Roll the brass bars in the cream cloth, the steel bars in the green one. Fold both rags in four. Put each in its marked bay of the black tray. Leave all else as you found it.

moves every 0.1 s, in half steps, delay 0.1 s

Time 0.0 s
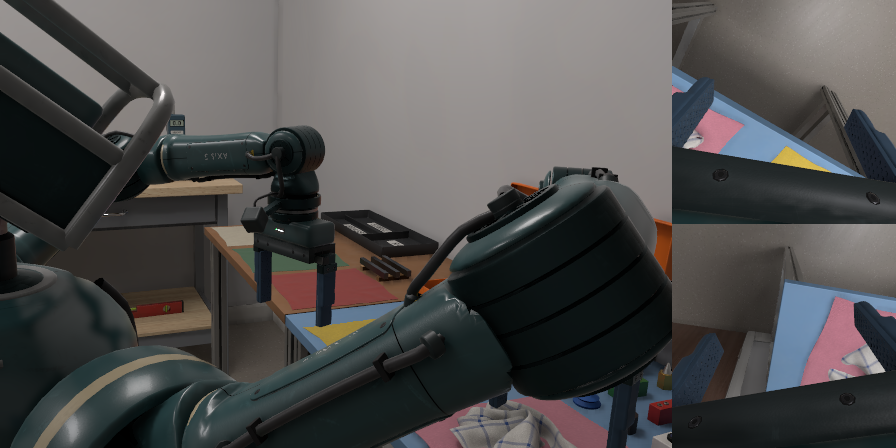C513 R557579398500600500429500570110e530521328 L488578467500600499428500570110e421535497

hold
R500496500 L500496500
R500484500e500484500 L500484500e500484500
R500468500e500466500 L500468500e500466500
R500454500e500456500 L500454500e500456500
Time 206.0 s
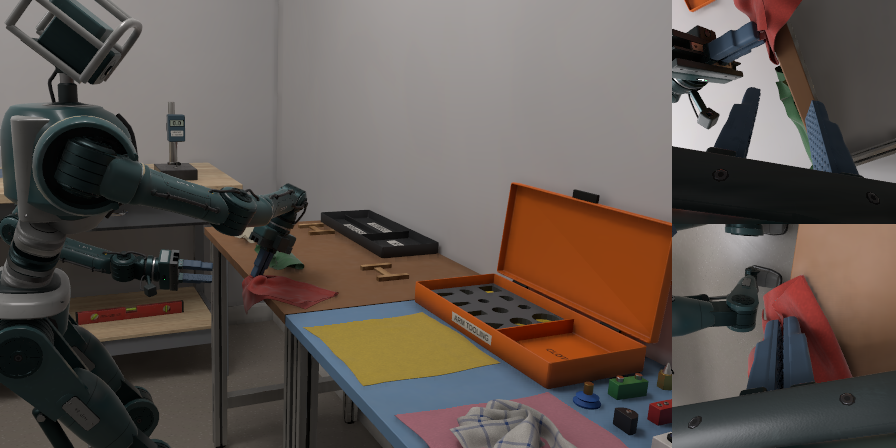C513 R453626656461591484563539567003e448571594 L424627664599509513486582556040e299604673

R500500500
hold
hold
hold
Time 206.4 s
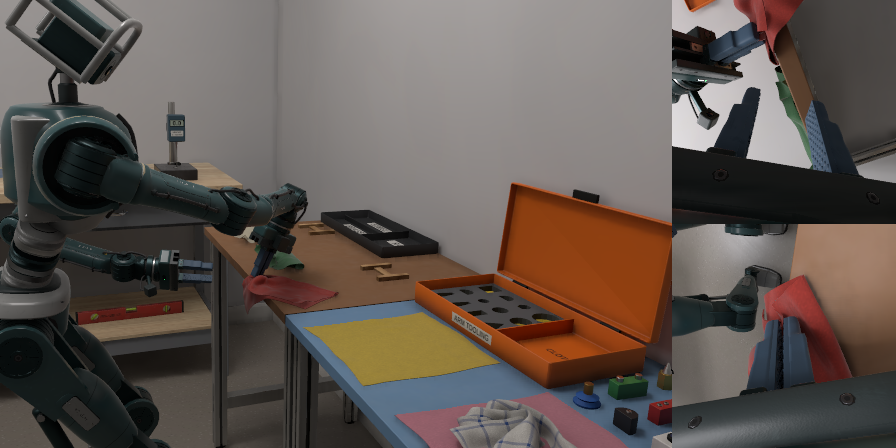C513 R453626656461591484563539567003e448571594 L424627664599509513485582556040e299604673

hold
hold
R500502500500500500507
R500500498
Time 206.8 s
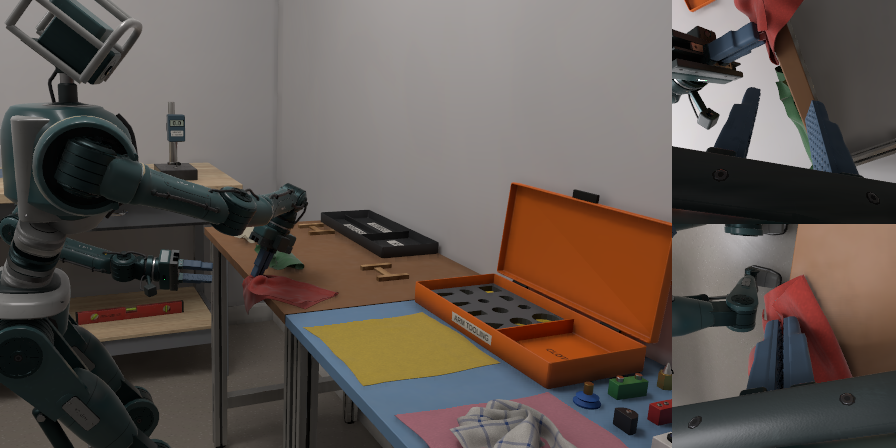C513 R453626656461591484563539567007e448571594 L424627664599509513485582556040e299604673

R499500496500500500508
R495500495
R495502495500500502506
R495500495
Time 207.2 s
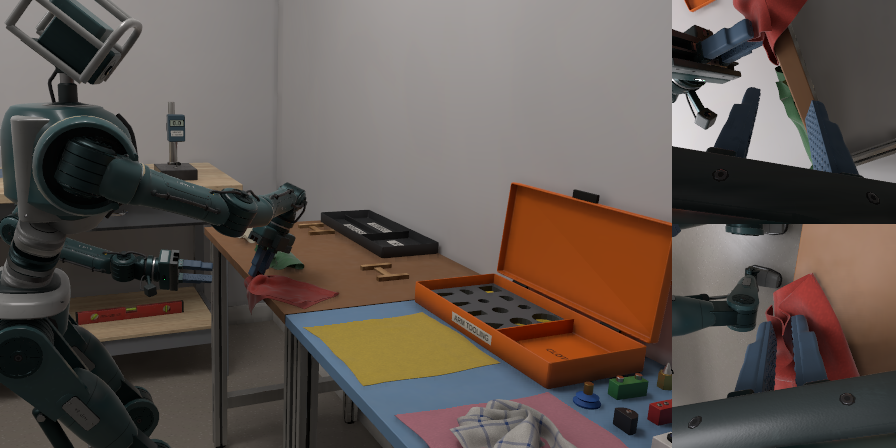C513 R452625655461591484563539567020e449571593 L424627664599509513486582556040e299604673

R495502495500500500506
R495500495
R495502495500500500507
R495502495
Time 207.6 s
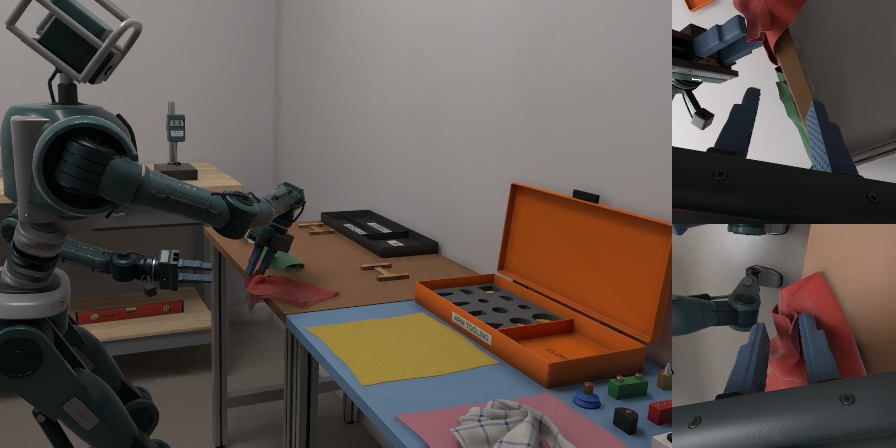C513 R451625654461591484563539567033e450572591 L424627664599509513486582556040e299604673

R495502495500500502506
R495500493
R495502493
hold
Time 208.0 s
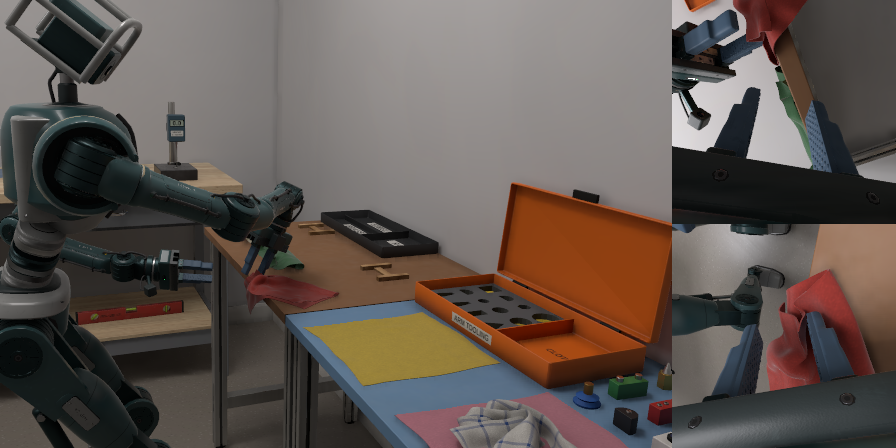C513 R450624653461591484563539567039e450573589 L424627664599509513485582556040e299604673

hold
R498502500
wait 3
R498502500500500500506
R496502497
R495500495500500500511
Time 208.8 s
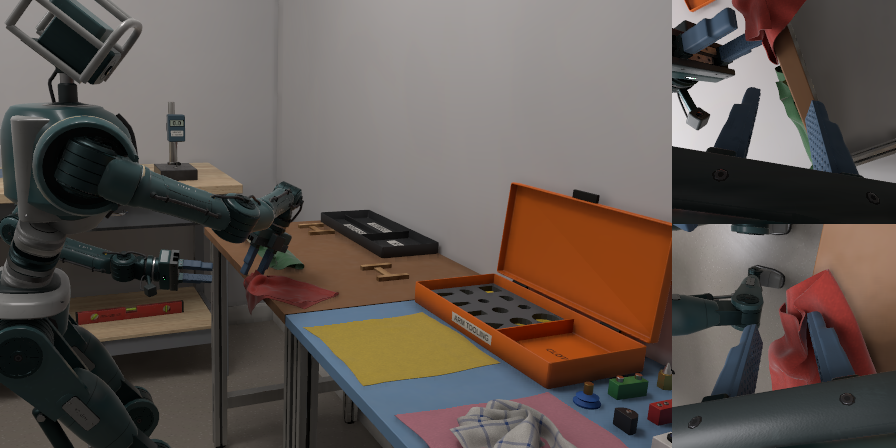C513 R450624652461591484563539567045e451573589 L424627664599509513486582556040e299604673

R495502495
R495502495500500502507
R495502495
R495502495498500500506
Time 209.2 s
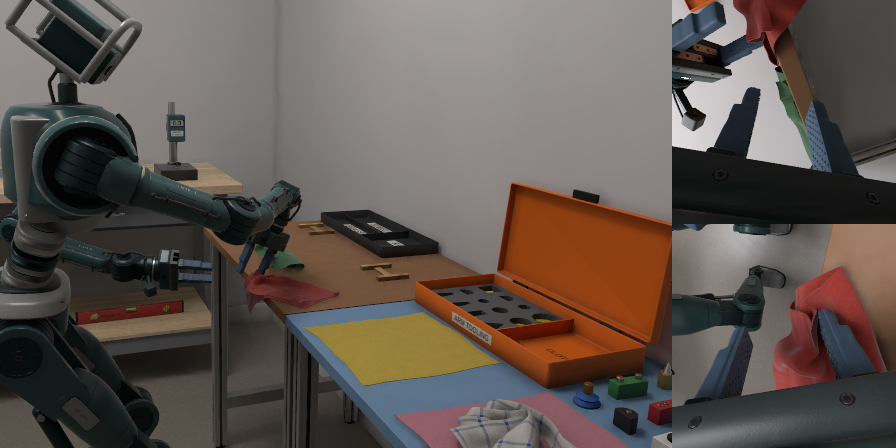C513 R449623652461591484563539567057e451574587 L424627664599509513486582556040e299604673

R495502493
R495504495
R497502495
R498502498500500502500
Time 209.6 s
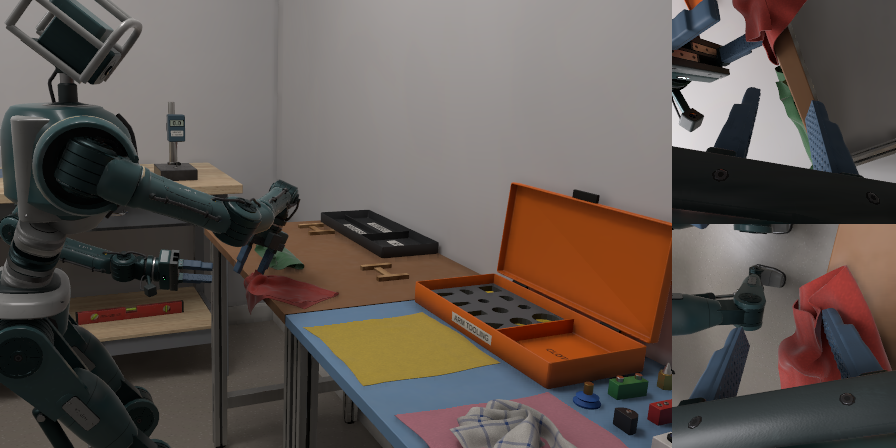C513 R448623651462591484563539567063e452575586 L424627664599509513485582556040e299604673

hold
hold
hold
R498504498500500498500
R496506497508502491500
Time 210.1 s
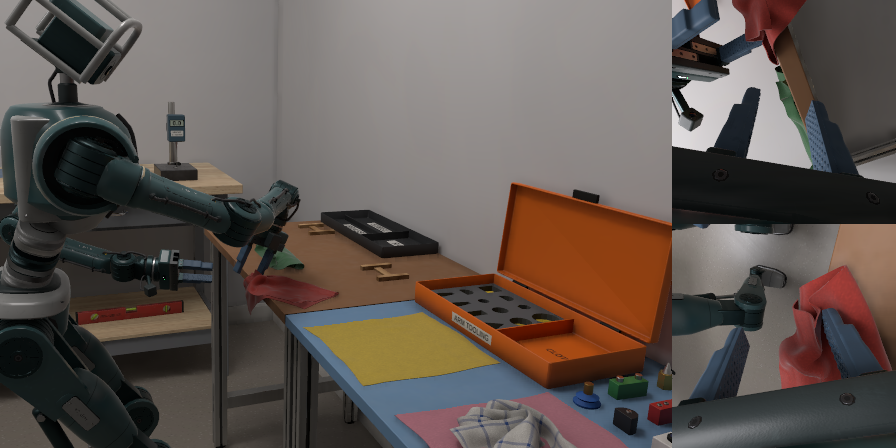C513 R448623651461591484563539567063e451575586 L424627664599509513485582556040e299604673

R496508497515504484500
R498508498517504483500
R498506500517504483500
R498506502517504481500
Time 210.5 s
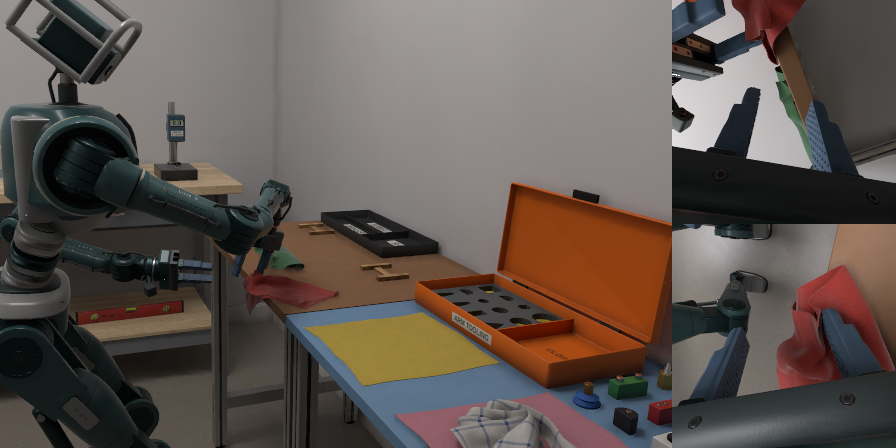C513 R448625650472596495569523569063e454579577 L424627664599509513485582556040e299604673

R498508502517506481500
R496510499519506481500
R498512500519504481500
R498512502517504481500
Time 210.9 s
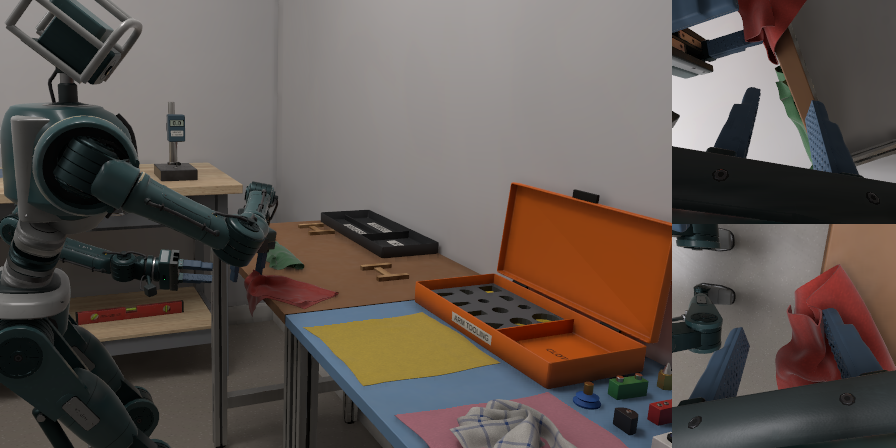C513 R447627650487599510573502568063e455582569 L424627664599509513486582556040e299604673

R500512502517504481500
R500512502517504481500
R500512502517504483500
R500512502517504483500
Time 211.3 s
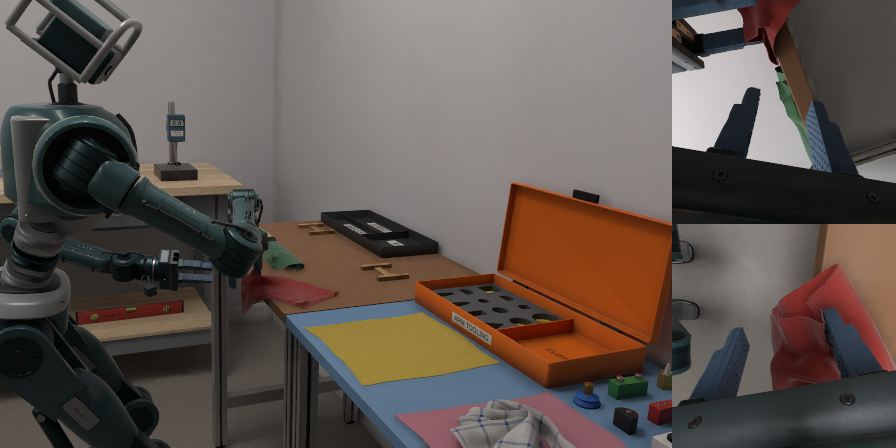C513 R447629651503597524574482564063e454586562 L424627664599509513486582556040e299604673

R500510500517504481500
R500508500517504481500
R500508500517504481500
R502508502517504481500
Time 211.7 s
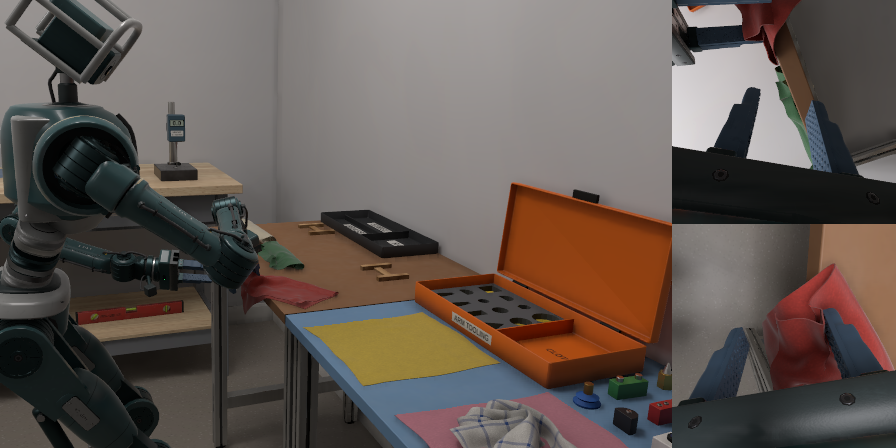C513 R447630651518591537572462558063e452589557 L424627664599509513485582556040e299604673

R502506502517506483500
R502506502517506483500
R502506502515504482500
R502504502510502489500
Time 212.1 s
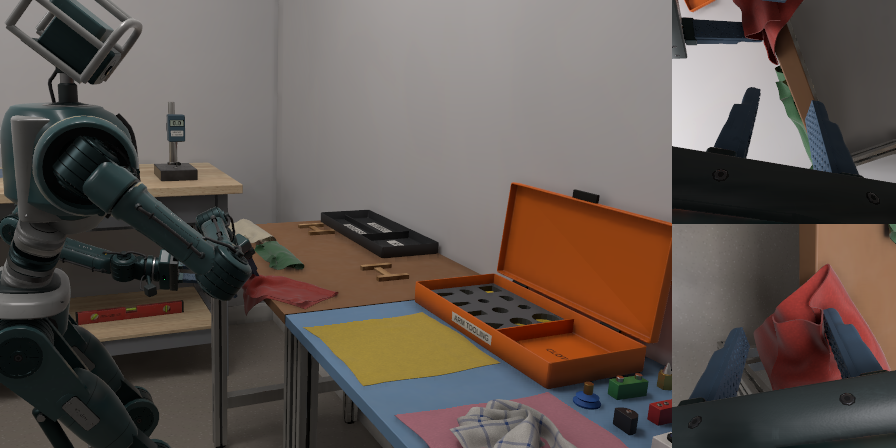C513 R448632652532582548567445549063e449594552 L424627664599509513485582556040e299604673

hold
R500500500
hold
hold
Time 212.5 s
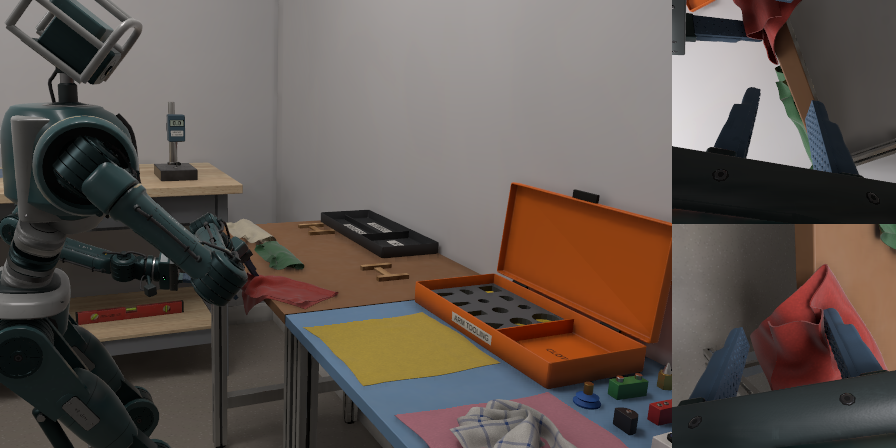C513 R448632652535579550566441547063e449594552 L424627664599509513485582556040e299604673

hold
hold
hold
hold
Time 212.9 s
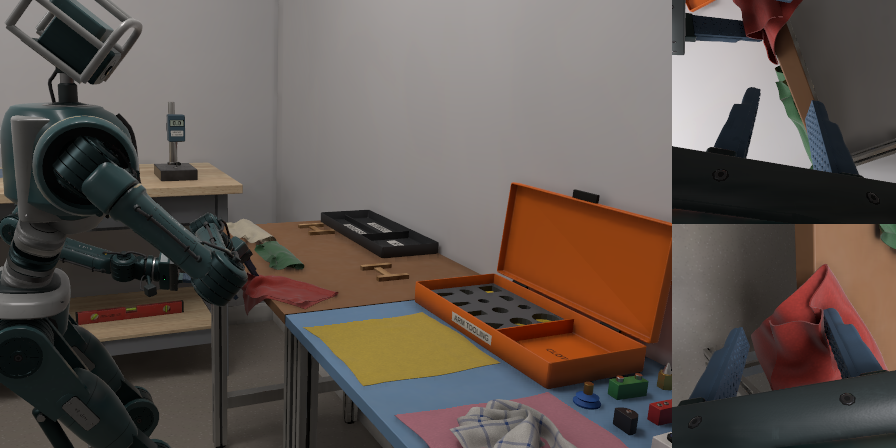C513 R448632652535579550566441547063e449594552 L424627664599509513485582556040e299604673

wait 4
R500502502
hold
R502504502
R502504500498498502500
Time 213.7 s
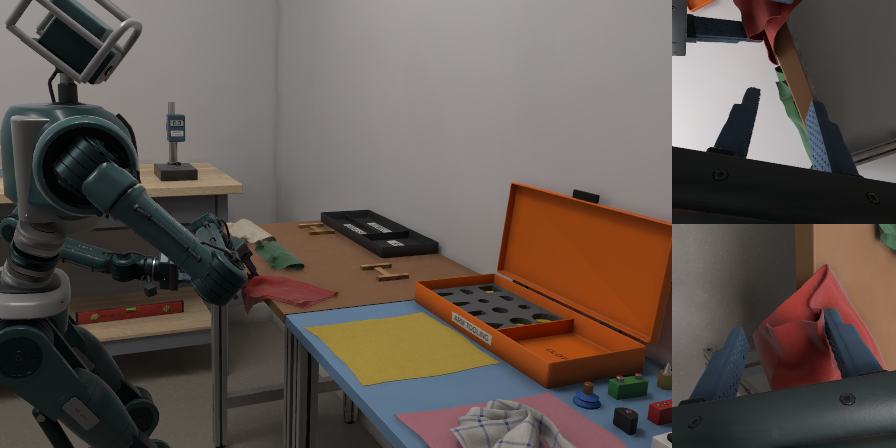C513 R448632652535579550566441547063e449594552 L424627664599509513485582556040e299604673

R500500498490498511500
R499498496483496519500
R498500498478496523500
R500502500478496523500
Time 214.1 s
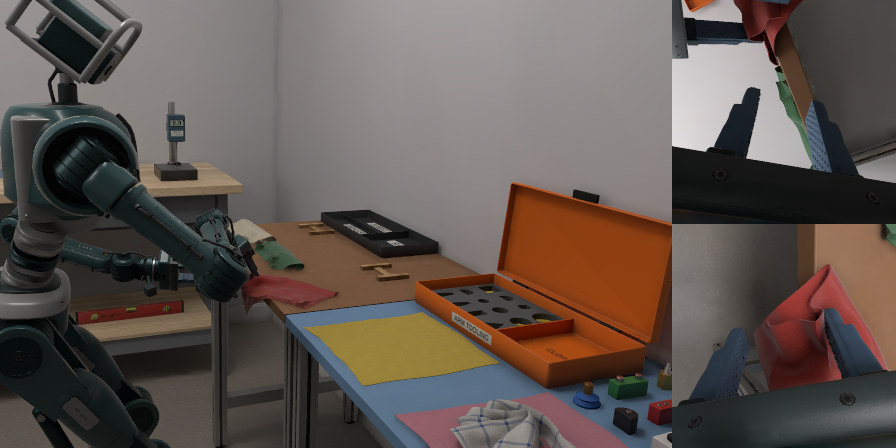C513 R448631652527586544569451553063e451591556 L424627664599509513485582556040e299604673

R500502498478494523500
R501502496478494525500
R500504498478496525500
R500504498478496523500
